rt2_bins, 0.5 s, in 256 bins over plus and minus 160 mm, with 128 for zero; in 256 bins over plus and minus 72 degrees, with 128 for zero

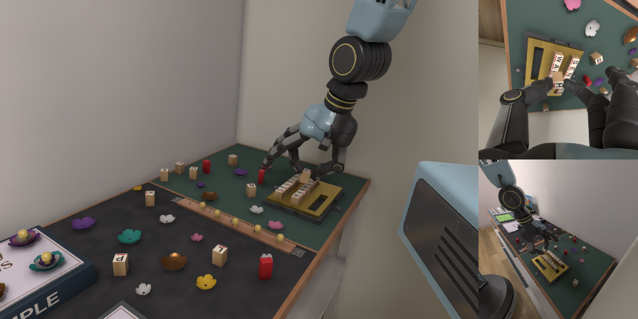R 601 256 103, 29 17 -94, 22 95 24, 14, tips 0 -20 175, 30 94 176, 0 17 177, -30 95 176. Base. Camera -102 374 394, 93 6 -37, 9 -99 6

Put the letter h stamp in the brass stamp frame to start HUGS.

0 103 110 109 130 127 99 255 128 128 128 128 128 128 128 128 128 128 128 128 128 128 128
